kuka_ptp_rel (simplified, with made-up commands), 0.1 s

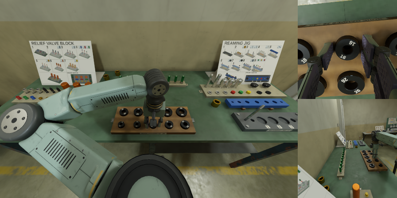R joints -69 98 66 144 66 97 108, 489 -21 40, 0 0 -100, 9 100 0, 46. Torso joints 584. Base. Head 0 46. Camera 236 0 475, 69 0 -72, 0 -100 0

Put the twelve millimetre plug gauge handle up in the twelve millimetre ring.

GRIP(46.9)
